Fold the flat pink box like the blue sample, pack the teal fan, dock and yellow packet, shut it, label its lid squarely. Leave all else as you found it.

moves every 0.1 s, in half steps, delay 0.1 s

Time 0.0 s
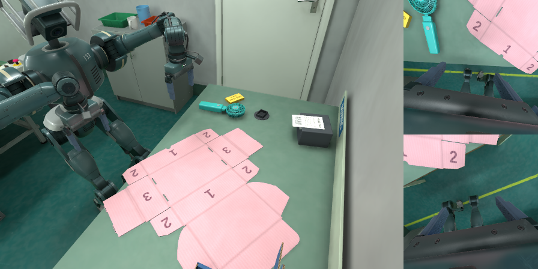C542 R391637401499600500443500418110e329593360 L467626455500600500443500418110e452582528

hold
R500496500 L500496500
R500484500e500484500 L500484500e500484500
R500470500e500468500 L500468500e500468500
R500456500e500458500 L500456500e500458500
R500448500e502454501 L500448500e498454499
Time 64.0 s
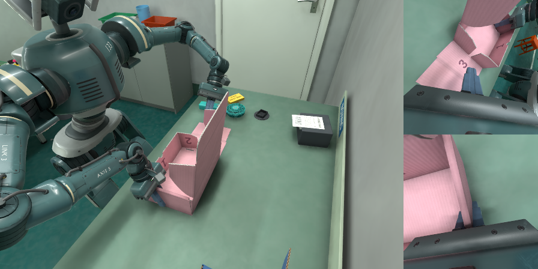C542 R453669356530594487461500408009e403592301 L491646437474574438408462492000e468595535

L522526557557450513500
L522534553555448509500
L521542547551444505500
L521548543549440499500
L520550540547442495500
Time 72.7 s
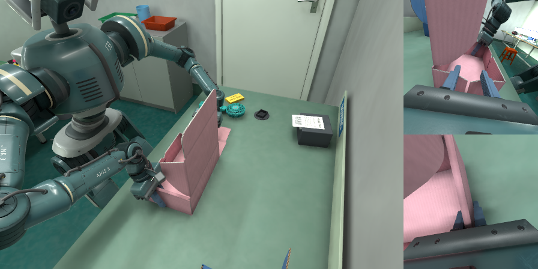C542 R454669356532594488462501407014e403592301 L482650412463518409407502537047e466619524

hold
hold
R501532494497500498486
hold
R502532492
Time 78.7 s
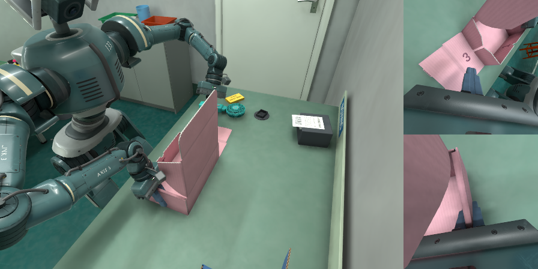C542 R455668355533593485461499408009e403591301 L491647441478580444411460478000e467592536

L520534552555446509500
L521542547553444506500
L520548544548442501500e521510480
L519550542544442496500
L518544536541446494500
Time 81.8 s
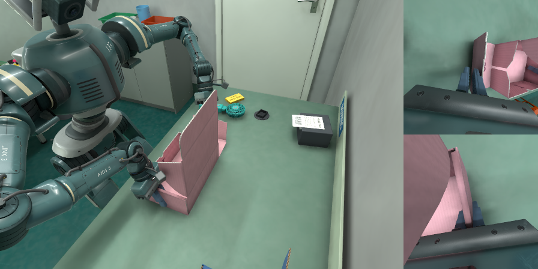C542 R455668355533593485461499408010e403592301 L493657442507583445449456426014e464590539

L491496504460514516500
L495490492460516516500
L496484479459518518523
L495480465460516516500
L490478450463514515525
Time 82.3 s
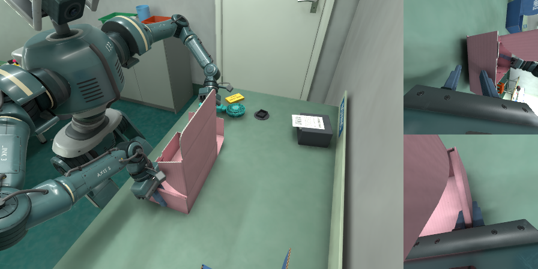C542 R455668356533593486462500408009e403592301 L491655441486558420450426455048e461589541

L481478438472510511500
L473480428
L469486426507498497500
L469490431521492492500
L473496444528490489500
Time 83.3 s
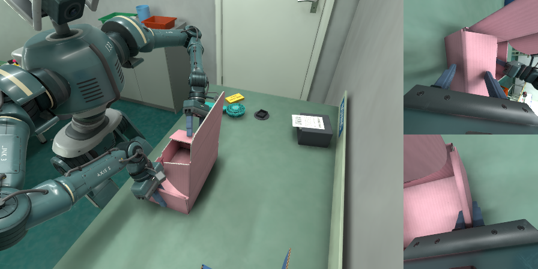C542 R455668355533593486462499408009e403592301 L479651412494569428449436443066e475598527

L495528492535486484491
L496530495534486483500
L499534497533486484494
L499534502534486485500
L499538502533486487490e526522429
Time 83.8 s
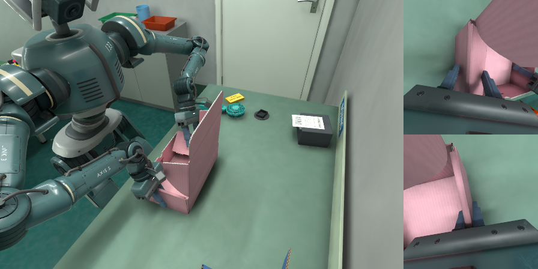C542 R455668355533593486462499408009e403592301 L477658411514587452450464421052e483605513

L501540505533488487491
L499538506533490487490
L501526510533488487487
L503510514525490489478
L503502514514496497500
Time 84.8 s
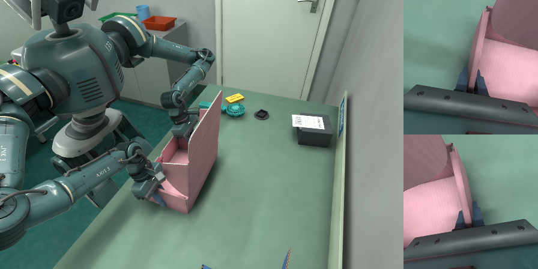C542 R455668355533593487462500408009e403592301 L478665415531594486459500409013e489611493

L502496504500502500494
L502498504502502501495
L502498504502502501495
L501498503499502502495
L501498503499502502500
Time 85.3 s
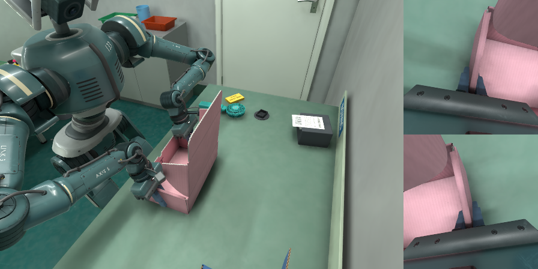C542 R455668355533593487462501408009e402592301 L478665415532594487459501409009e489611493

hold
hold
L502496501
L501496503499502502515
L505498508504500493500
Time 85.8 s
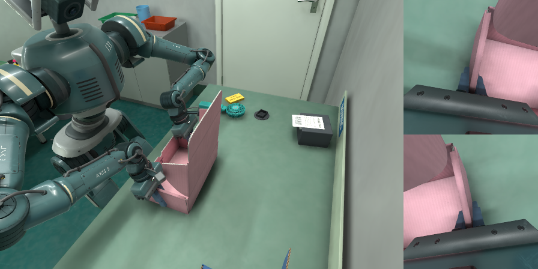C542 R455668355533593487462501408009e402592301 L478665415532594487460501408009e489611493

L510500511512496484521
L518500508519498479500
L525500505523500477509e511494453
L526500504525502478500
L522502502523502481500
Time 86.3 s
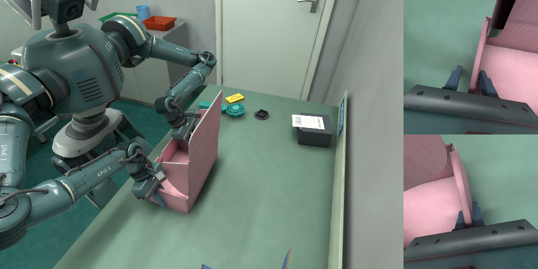C542 R455668355533593486462500408009e403592301 L482665417548588500462521410041e490611485

L516508505514500488500
L510516506
L506522506
L505526508
L505530508
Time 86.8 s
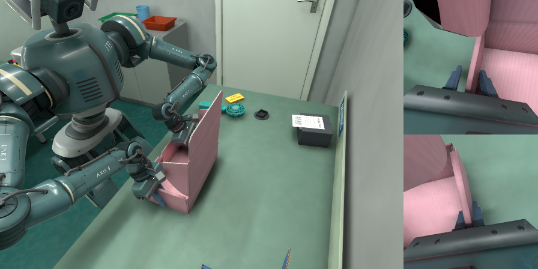C542 R455668355533593486462500408009e403592301 L484666417554584506464530412041e491611479

L505534508
hold
hold
hold
L508526507
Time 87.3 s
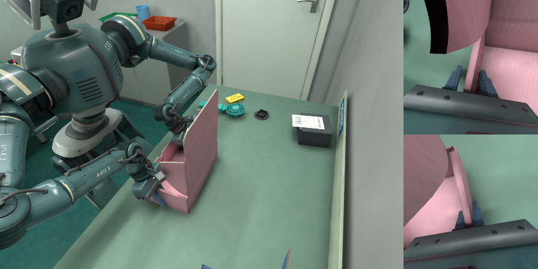C542 R455668355533593486462500408009e403592301 L484667417552585507463530412041e490612480

R493516503501498503527 L506520506
L497496505495500501500
R496508502 L483464501488500509500
R497500501500500500500 L463426504481498521500e509470531
R496492502 L449402507477496531530e518442536
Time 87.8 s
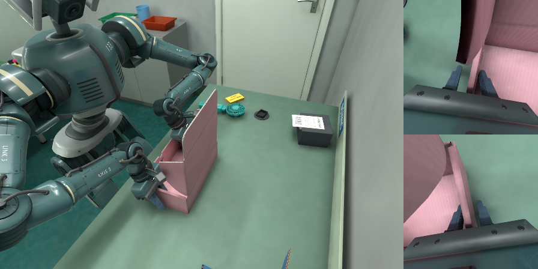C542 R454669356531594487462499407034e403592301 L481662418547588503462523410040e491612482

R492472505500500500500 L452406523482496538500e513438552
R486450508502500501500 L464422541488496540500e500452574
R474424512501502505500 L488452572497496540500e481460607
R464406514504500509500 L513478599507496539500
R454408498504490516500 L534498611509496531500
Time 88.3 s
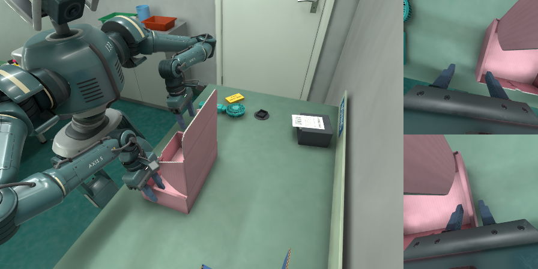C542 R450656358528595488462500408036e402587300 L473642430514599495463501407070e492598499

R449426472503480523500 L547510609507496523500
R446454438505464531500 L558520606505496512500
R447478413507450535464 L566524604504496505500
R462488415510438527500 L567528603
R481490430511430516500e429494495 L568528601500498500500
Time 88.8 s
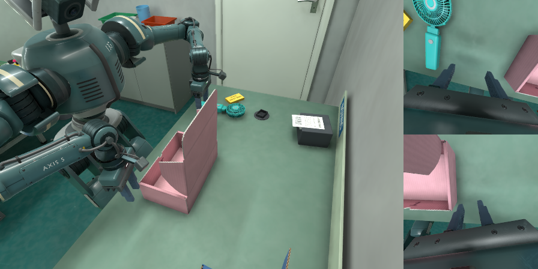C542 R436642344507600499492499400027e381577295 L488646459500600500466500406070e474590530

R500488449512426503500 L566528597500496500500
R512488460512424491500 L563526591
R515488467513424487500 L545520566501498498500
R516486470511428486500 L528510542
R511490478507446488500 L514506520
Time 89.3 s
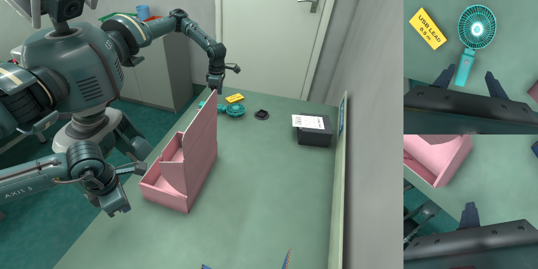C542 R438638332506599516562509422000e365577294 L504653481500600500468500405070e461582542

R508494486503466490500
R504498493501484494500
hold
hold
hold
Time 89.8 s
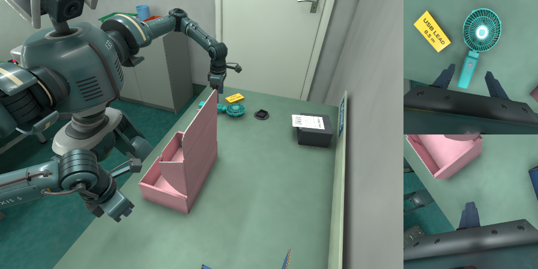C542 R439637330509598519574507433000e364577294 L505653482500600500468500405070e461582542

hold
hold
hold
R499500502
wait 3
L500514500500502500500
L502532501500506500500
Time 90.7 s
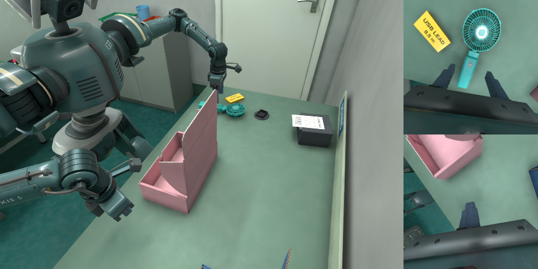C542 R439637330508598519574507433000e364577294 L505653482500600500468500405070e461582542

L501548503500508500500
L501556503500506500500
L500556500
L500548500500502500500
L500534500
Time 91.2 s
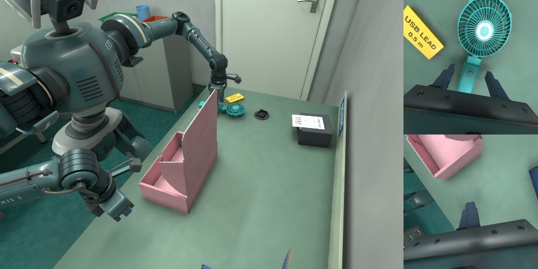C542 R439637330508598519574507433000e364577294 L505668482500600500464500407070e463586540

L500520500
L500510500
hold
hold
L500498500500500500460
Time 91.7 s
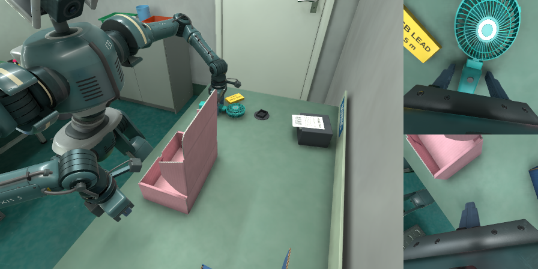C542 R439637330508598519574507433000e364577294 L505670482500600500463500407070e464587539

L502498501500500500460
L502500501500500500460
L500500500500500500460
L500500500500500500460
L500500500500500500461
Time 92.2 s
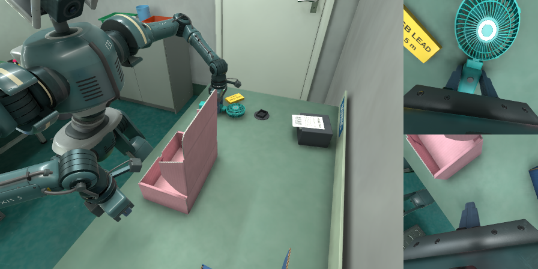C542 R439637330508598519574507433000e364577294 L505670482500600500463500407039e464587539

L500498500
L500490500
L500478500
L500456500
L500436500
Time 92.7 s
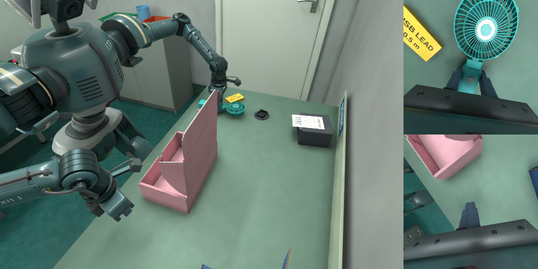C542 R439637330508598519574507433000e364577294 L505667482500600500464500407038e463587540

L500428500
L501430498
L501448498
L500466500
hold
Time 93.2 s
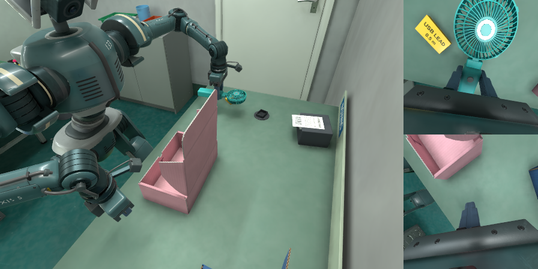C542 R439637330508598519574507433000e364577294 L505651482500600500463500407038e461582542

L500496500
hold
hold
L490498489500510500500
L478496475500522500500
L458492454500542500500
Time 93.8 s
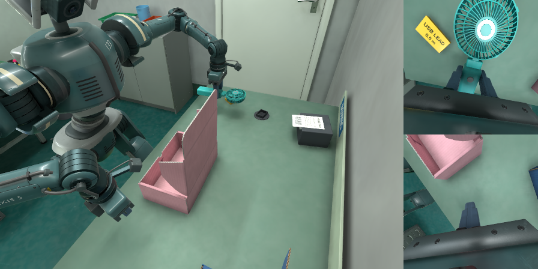C542 R439637330508598519574507433000e364577294 L503649481500600500459500409038e460582542

L440490436500560500500
L428488425500570500500
L424488420500574500500
L425488418499574502500e551524458
L426488417499574502500
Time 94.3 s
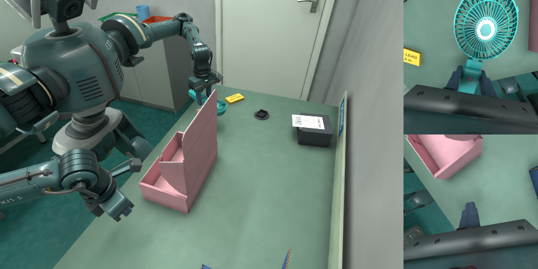C542 R439637330508598519574507433000e364577294 L486647463500600500415500448038e467586537

L430488414500564500500
L435492410500552500500
L440494401499538502500
L446496396499526502500
L451498390498514499500e554532358
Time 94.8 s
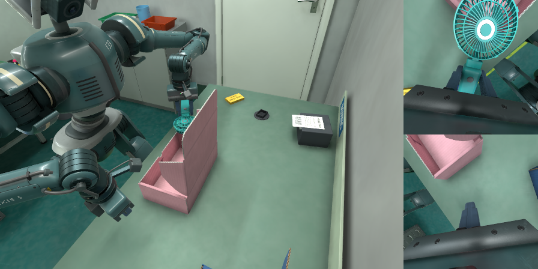C542 R439637330508598519574507433000e364577294 L468644438500600501400500495038e485597514

L455498385e541518352
L456498383e531494353
L459498385499500502500e515490360
L474500391
L492502404
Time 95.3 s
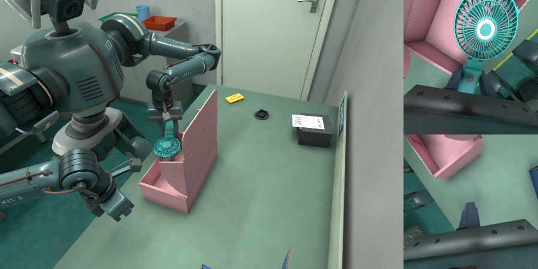C542 R439637330508598519574507433000e364577294 L456644408500600501400500499038e495600475

L521502422
L546506439
L554516455
L549530469
L534550483
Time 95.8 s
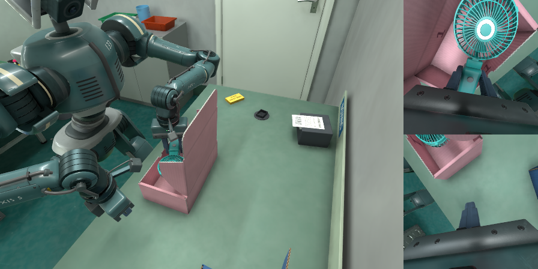C542 R439637330508598519574507433000e364577294 L464647391500600501400500499038e493600459

L518566492
L508574498
L503572499
L500558500
L500542500
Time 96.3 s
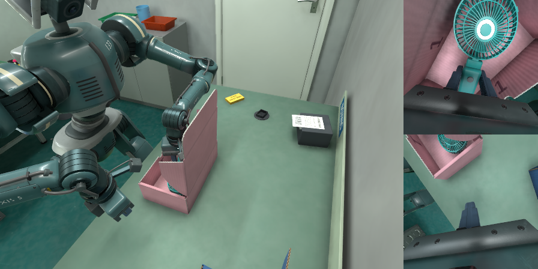C542 R439637330508598519574507433000e364577294 L467665389500600500400500499038e491607460

L500526500
L500514500
hold
L502506501
hold
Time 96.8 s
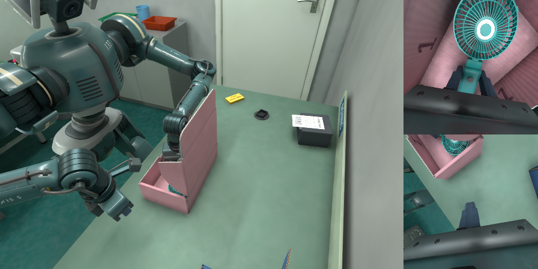C542 R438637330509598519574506433000e364577294 L467669388500600499400500499038e489610461

hold
L500500500500500500500
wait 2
R500500500
L502502501500500500517
hold
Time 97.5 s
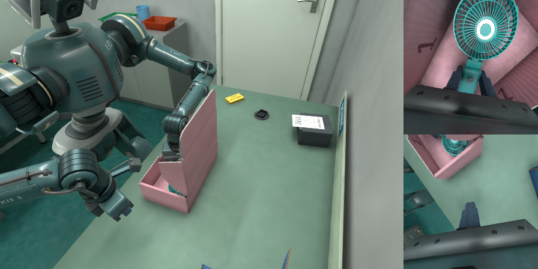C542 R438637330509598519574506433000e364577294 L467669388500600499400500500038e489610461

hold
L500500500
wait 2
L499500502
L500496504
L496474507502500501500
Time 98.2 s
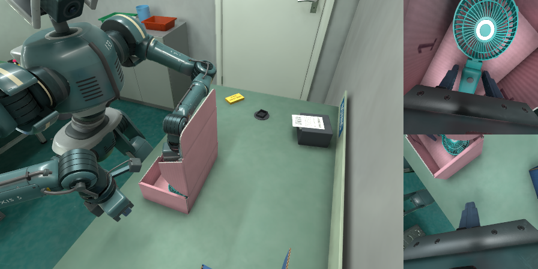C542 R438637330509598519574507433000e364577294 L467669388500600499400500500055e489610460

L489430507
L483398513500498500540
L480398525500494500540
L482420545502490501540
L485450572502486501538
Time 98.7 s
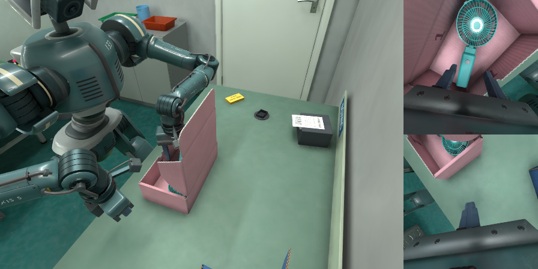C542 R438637330509598519574507433000e364577294 L464651392500600499400500498068e492603462

L489474596500482500500
L496492612500478500500e504492607
L507500618502476501500
L521502617502476501500
L537502615502478501500
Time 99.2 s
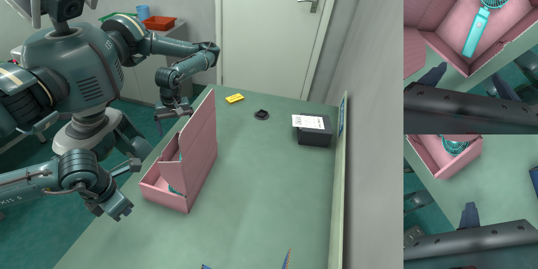C542 R438637330509598519574507433000e364577294 L463644417500600499402500480106e494600485

L549504613502482501500
L556506610502484501500
L563508605500488500500
L571510600500490500500
L577512597503492499500
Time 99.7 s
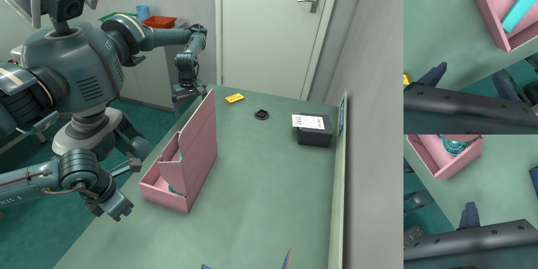C542 R438637330509598519574507433000e364577294 L478645449500600499407499464106e476591528

L578514595503492499500
L578514595500492500500
L579514594500494500500
L579512594501494498500
L579512594501494498500
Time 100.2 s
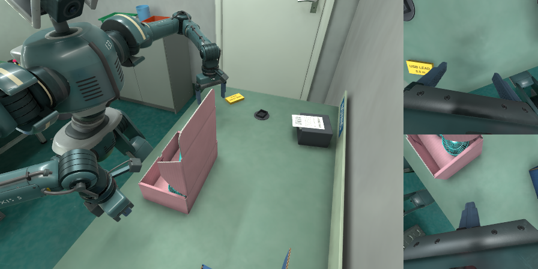C542 R438637330509598519574507433000e364577294 L498648472499600500409499458106e464584539

L579514594500494500500
L576514592500494500500
L575512589501494498500
L564512576501494498500
L546508553
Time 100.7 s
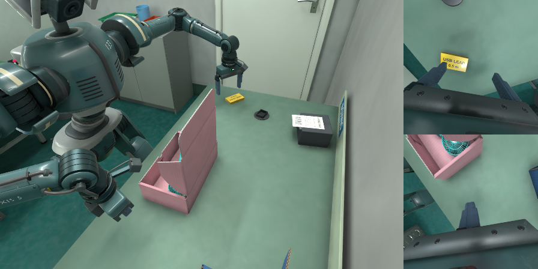C542 R438637330509598519574507433000e364577294 L521652499500600500412500452106e461582542

L527504530500498500500
L512502512
hold
hold
hold
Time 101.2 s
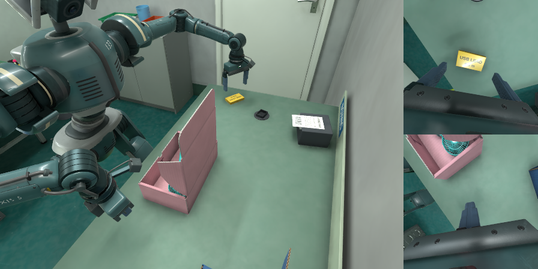C542 R438637330508598519574507433000e364577294 L526653505500600499413500451106e462583541

hold
L500514500500500500497
L499532502
L497548501502500501497
L497558501
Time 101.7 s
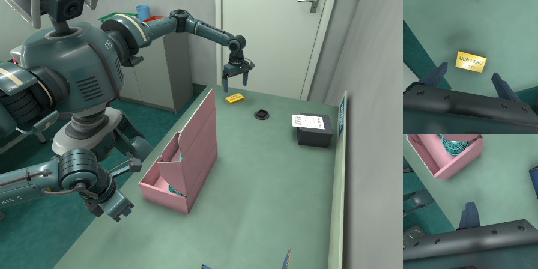C542 R438637330508598519574507433000e364577294 L526656505500600500413500451103e462584541

L499556502
L499548502
L500532500
L500520500
hold
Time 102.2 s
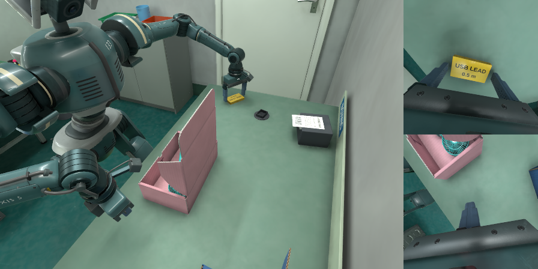C542 R438637330508598519574507433000e364577294 L526670505499600500413500451100e464587539

L500504500
L500500500500500500497
hold
hold
hold
hold
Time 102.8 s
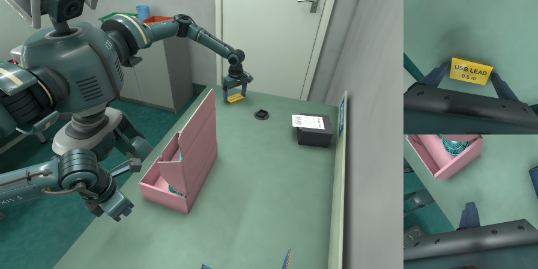C542 R438637330508598519574507433000e364577294 L526671505499600500413500451098e465588539

L500500500500500500497
hold
L500500500500500500497
hold
L500500500500500500497
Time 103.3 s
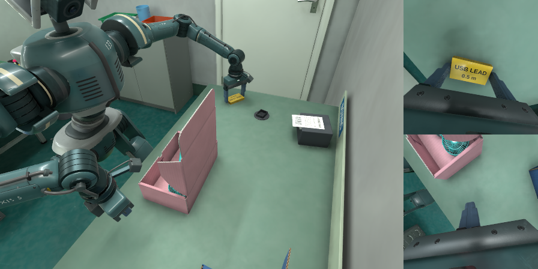C542 R438637330508598519574507433000e364577294 L526671505500600500413500451091e465588539

hold
L500500500500500500497
hold
L500500500500500500497
hold
L500500500500500500497
L500498500500500500497
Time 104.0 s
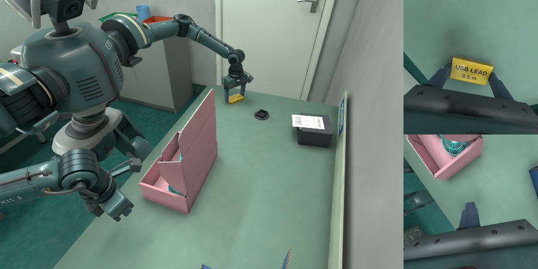C542 R438637330508598519574507433000e364577294 L526671505500600500413500451084e465588539

L500490500500500500497
L500478500498500499497
L500456500498500499497
L500438500500500500500
L500428500500500500497
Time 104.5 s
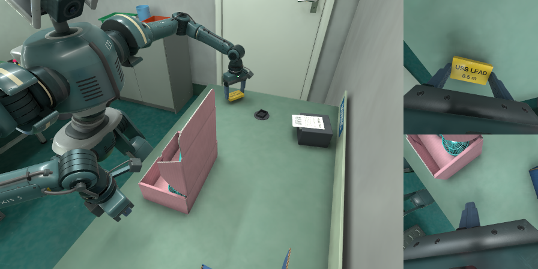C542 R438637330508598519574507433000e364577294 L526664505500600500413500451084e463586540

L500432500
L500448500
L500468500
L500486500
hold
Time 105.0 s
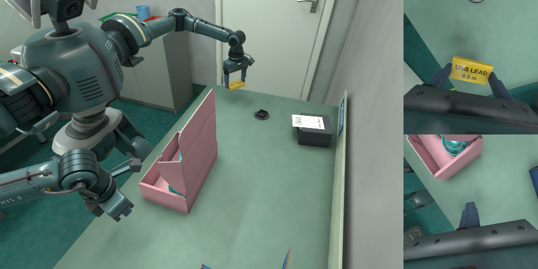C542 R438637330508598519574507433000e364577294 L526650505500600500413500451084e461582542

hold
L490500485500496500500
L477498468500490500500
L457494444502484501500
L439492422500478500500
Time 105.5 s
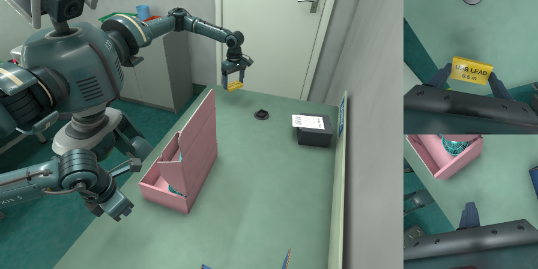C542 R438637330508598519574507433000e364577294 L522650501500600500416500446084e461582542

L427492408500472500500
L423492403500470500500
L422492400500470500500
L424492401500470500500
L422492400500470500500
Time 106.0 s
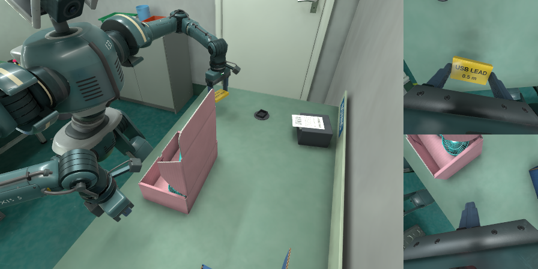C542 R438637330508598519574507433000e364577294 L502647476500600500432500427084e462584540

L424492401500470500500
L425490400498470499500e559534444
L426492398497472501500
L430494398499476502500
L435496394499480502500
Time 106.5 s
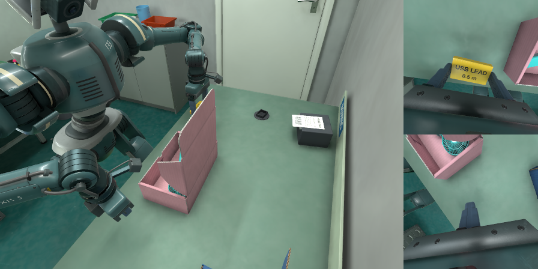C542 R438637330508598519574507433000e364577294 L481645449500600500453500412084e477593527

L444496387500486500500
L450498384500492500500e555528360
L454500382e546502360
L458502382499498502500e534486364
L459502380e519486362
